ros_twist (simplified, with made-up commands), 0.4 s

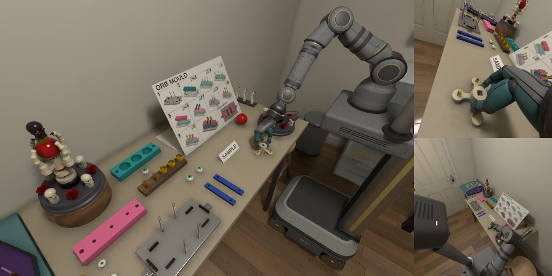R 320 396 825, -25 16 -96, 54 84 0, 15, tips 13 20 104, 13 58 105, 6 36 61. Base. Camera 83 1041 1400, 49 -59 -64, -77 -64 0

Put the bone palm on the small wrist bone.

twist: {linear: {x: -0.001, y: -0.001, z: 0.042}, angular: {x: 0.00, y: 0.00, z: 0.00}}
gripper: {position: 0.000}
thumb: {thumb_x: 0.001, thumb_y: 0.018, thumb_z: -0.006}
index: {index_x: 0.002, index_y: -0.014, index_z: -0.004}
middle: {middle_x: 0.000, middle_y: 0.000, middle_z: -0.006}
cmd_vel: {linear: {x: 0.000, y: 0.000}, angular: {z: 0.000}}
